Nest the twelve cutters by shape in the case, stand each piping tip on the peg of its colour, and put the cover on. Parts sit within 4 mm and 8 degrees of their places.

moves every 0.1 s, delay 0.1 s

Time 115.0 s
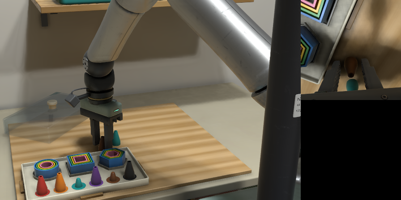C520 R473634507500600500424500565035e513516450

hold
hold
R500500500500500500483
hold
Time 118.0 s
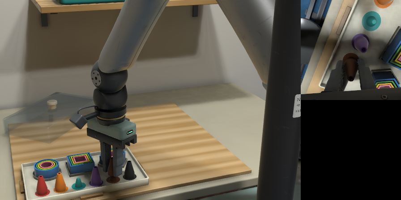C520 R483630465499600499424500565023e527501428

R500509500
R500505500500500500510
R500502500500500500507
hold
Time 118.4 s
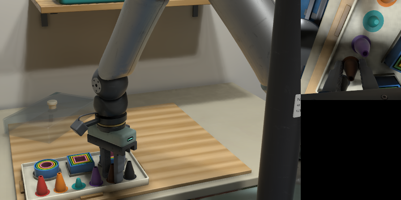C520 R483633465499600499424500565033e524503429

hold
hold
R500497500
R500492500
R500482501
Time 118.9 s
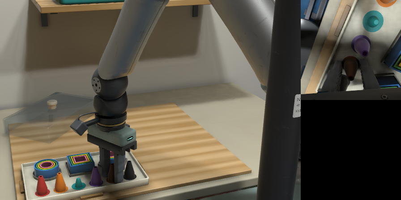C520 R483632465499600499424500565030e524502429

R500473504500499500500
R500467515500497500500
R499467529500495500503
R498475540500493499500
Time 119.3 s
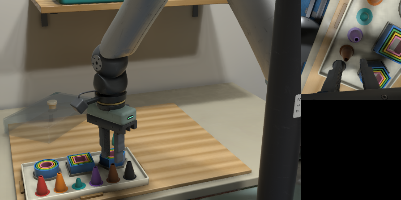C520 R483620470499600499422500563031e531498428

R498485546500493499500
R498495548500494500500e486510519
R499501549501494500500
R498507549501493500500
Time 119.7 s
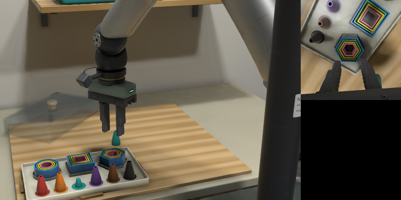C520 R482614491500600499416500554033e530500435

R498511548500493500503
R499513542500494500500
R498513534501496500500
R499511524501497500500
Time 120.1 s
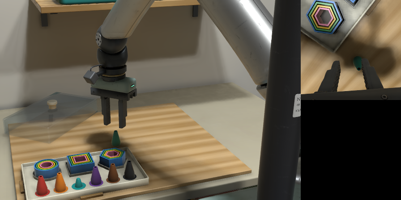C520 R481619510500600499411500546036e522508447

R500509515
R500505506500499501500
hold
hold
